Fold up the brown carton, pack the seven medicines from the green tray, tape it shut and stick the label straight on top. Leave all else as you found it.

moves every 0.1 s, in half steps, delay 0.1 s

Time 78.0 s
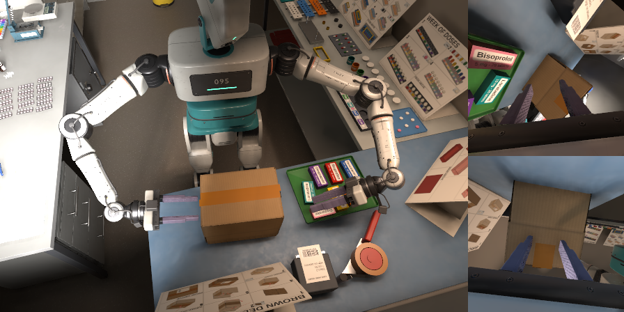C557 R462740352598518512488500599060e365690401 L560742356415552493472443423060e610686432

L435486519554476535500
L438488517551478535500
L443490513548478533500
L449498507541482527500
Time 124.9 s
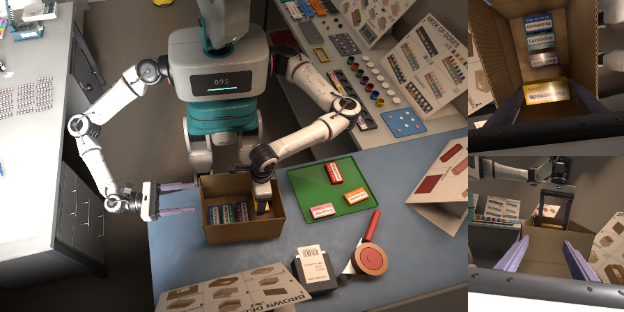C557 R461732359600500510510500400076e360707415 L514738357500600500490500600095e577673398

L500610500
L500594500
L500574500
L500540500
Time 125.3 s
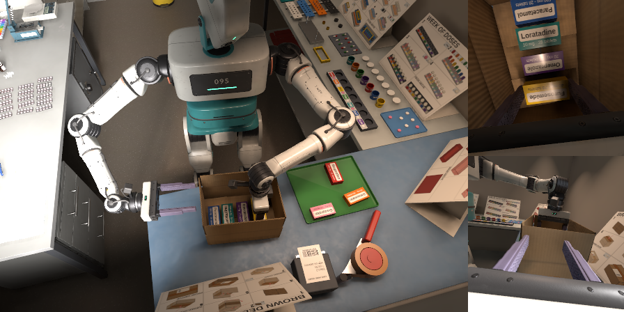C557 R461732359600500510510500400076e361707415 L514762357500600500490500600095e576684398

L500512500
hold
L500500500
L500500500500500500507
hold
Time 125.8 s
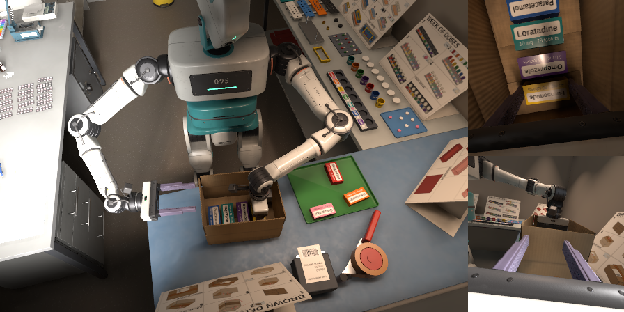C557 R461732359600500510510500400076e361707415 L514767357500600500490500600095e576687398

hold
hold
L500494500
L500468500
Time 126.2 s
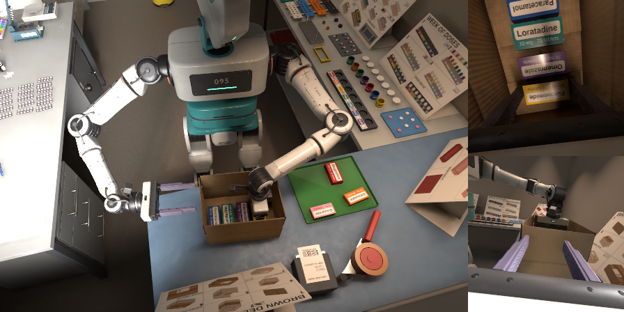C557 R461732359600500510510500400076e361707415 L514767357500600500490500600102e576687398

L499436498
L499410498
L500392500
L501378502
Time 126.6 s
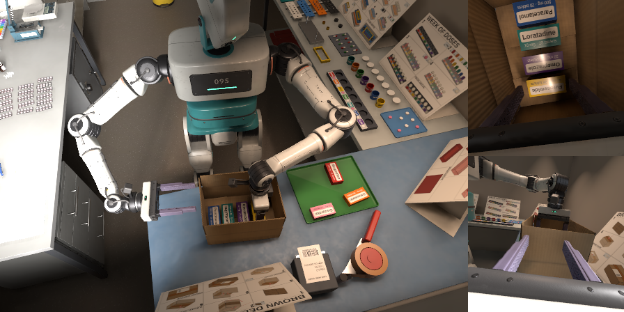C557 R461732359600500510510500400076e361707415 L514755357500600500490500600102e577681398

L501372502
L510372500502504499500
L524384500502512499500
L560430502500530500500
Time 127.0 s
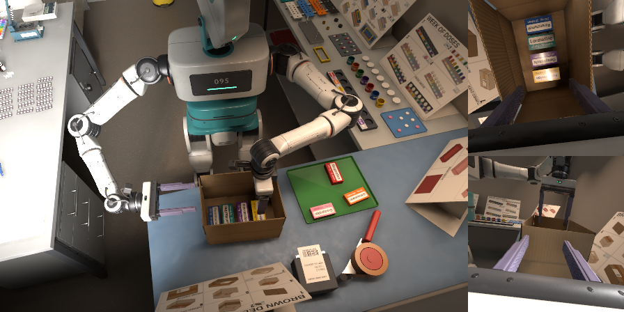C557 R461732359600500510510500400076e361707415 L515727357500600500491500600102e577668398

L594478505500548500500
L612500506502556499500
L613502504502558499500
L608512504500558500500e559508552
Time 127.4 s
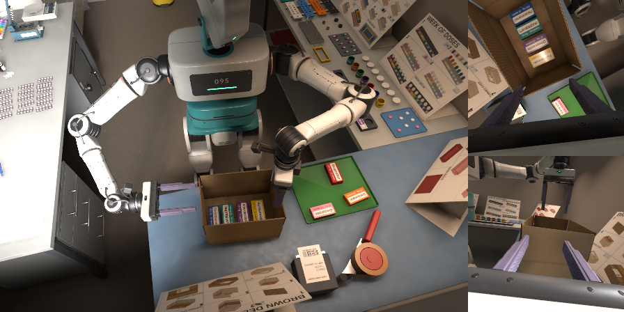C557 R461732359600500510510500400076e361707415 L533718358500600500522500597102e588666406

L604528505500558500500
L594552505500560500500
L583572503502560499500
L573584502500558497500
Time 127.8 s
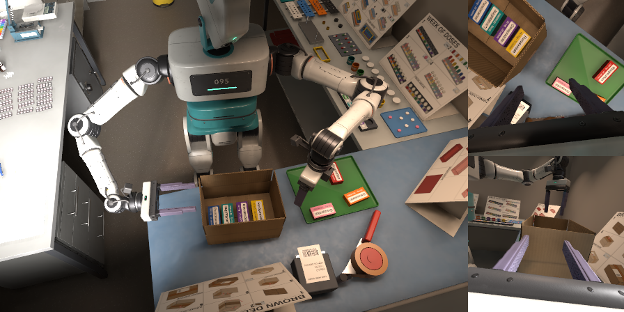C557 R461732359600500510510500400076e360707415 L555724358499600500562501578102e601670417

L567588501499556498500
L563586502499554498500
L558580503499550498500
L546570502500540500500
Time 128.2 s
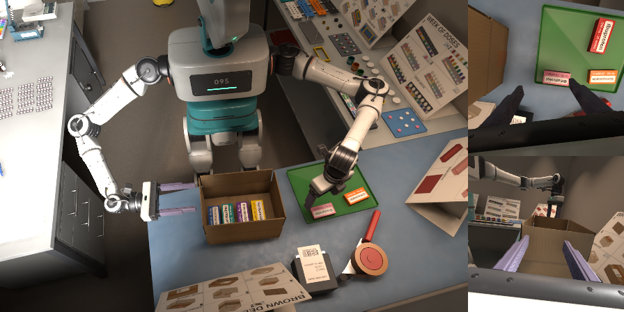C557 R461732359600500510510500400076e360707415 L570743359500600500589500546102e606678425

L533558501500528500500
L517534500499514498500
L506512498499504498500
hold
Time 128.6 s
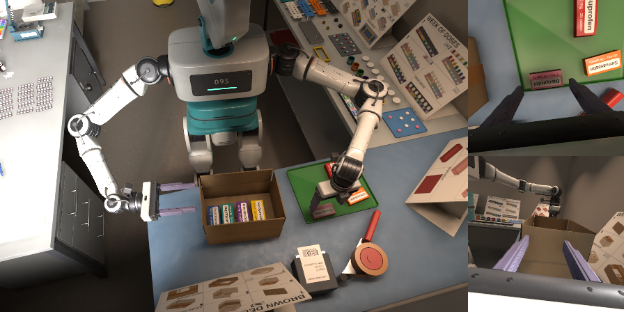C557 R461732359600500510510500400076e360707415 L578755359500600500597500525102e608682428

hold
L498514501
L497530500
L499542498
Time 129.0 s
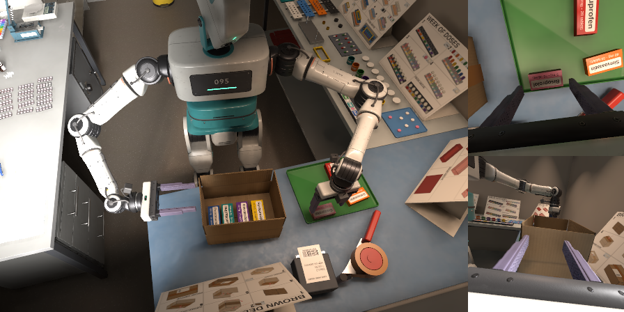C557 R461732359600500510510500400076e361707415 L578757359500600500597500525102e608683427

L500544500
L500540500
L500532500
L500518500
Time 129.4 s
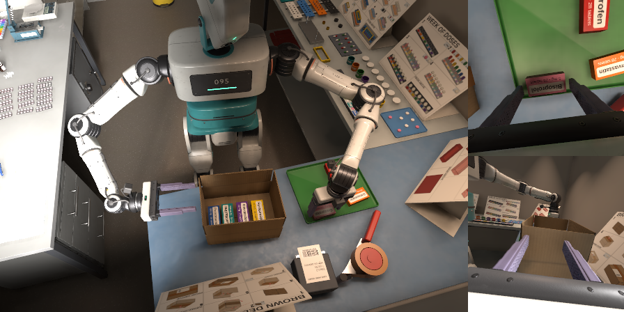C557 R461732359600500510510500400076e361707415 L578766359500600500597500525102e607686427

hold
hold
L500500500500500500497
hold
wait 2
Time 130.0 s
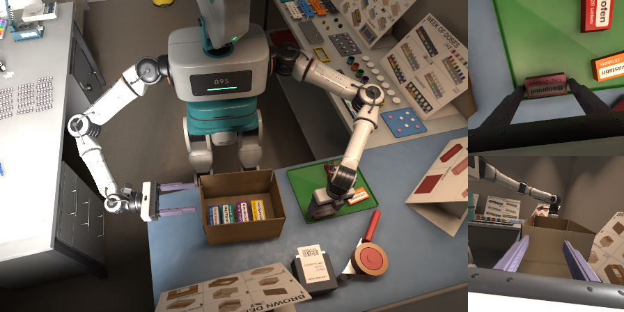C557 R461732359600500510510500400076e361707415 L578768359500600500597500525102e607687427

L500498500500500500497
hold
L500500500500500500497
hold
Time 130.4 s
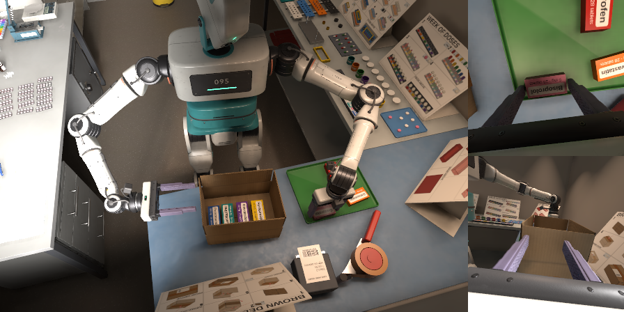C557 R461732359600500510510500400076e361707415 L578768359500600500597500525093e607687427

L500500500500500500497
hold
L500500500500500500497
hold
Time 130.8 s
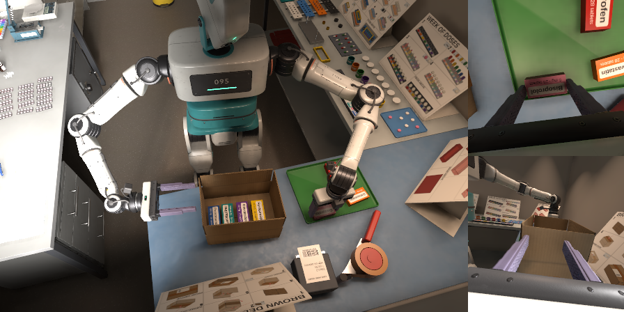C557 R461732359600500510510500400076e361707415 L578768359500600500597500525088e607687427

L500500500500500500497
hold
L500496500
L500470500e503480500
L497440500500498500500e505472504
L487416499500490500500
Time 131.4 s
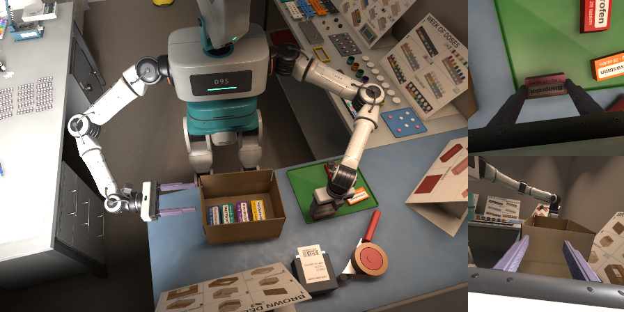C557 R461732359600500510510500400076e361707415 L578765359500600500597500525087e607685427

L474404498500480500500
L456396497500468500500
L438394495501462502500
L431396495501460502500
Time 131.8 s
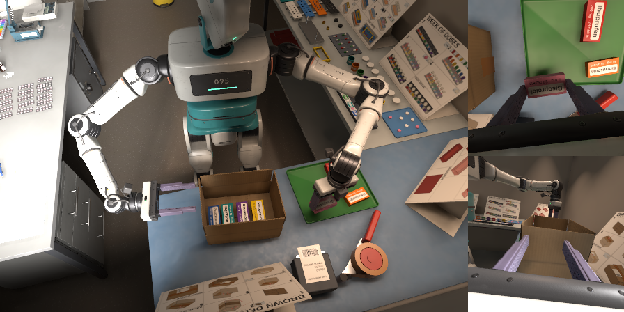C557 R461732359600500510510500400076e361707415 L572745359500600499592500539087e607679425

L428398495502458499500
L418406494500458500500e459452453
L408418494501458502500
L395446493501458502500
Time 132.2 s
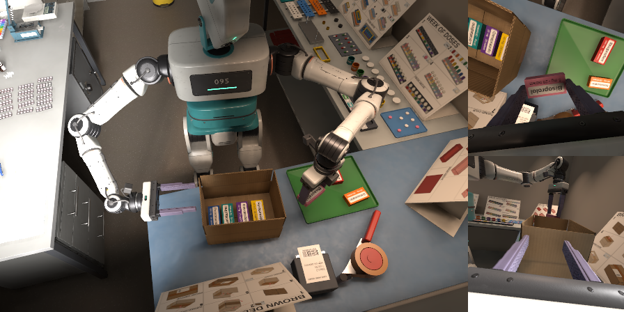C557 R461732359599500510510500401076e361707415 L556723358500600500576500565087e600670417

L381474491500458500500
L375494490500458500500
L374500491500458500500
L374504491498458501500
